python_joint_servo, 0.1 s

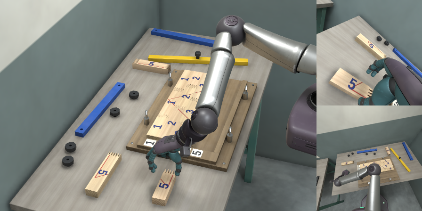R joints 5 83 71 107 52 -73 -78, 457 331 65, 1 0 -100, 98 20 0, 60, tips 15 9 125, 24 84 125, 6 84 125, -10 40 67, -21 39 60. Torso joints 785. Base. Camera -111 1334 1148, 41 -70 -59, -87 -49 -2
arm.servo_j([0.082, 1.443, 1.232, 1.866, 0.913, -1.282, -1.358])
arm.gripper.move(0.060)
arm.move_thumb(0.015, 0.009, 0.125)
arm.move_index(0.024, 0.084, 0.125)
arm.move_middle(0.006, 0.084, 0.125)
arm.move_ring(-0.010, 0.040, 0.067)
arm.move_little(-0.021, 0.039, 0.060)
torso.move(0.785)
base.move(0.000, 0.000, 0.000)

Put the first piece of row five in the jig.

arm.servo_j([0.034, 1.498, 1.188, 1.817, 0.863, -1.259, -1.330])
arm.gripper.move(0.061)
arm.move_ring(-0.010, 0.040, 0.066)
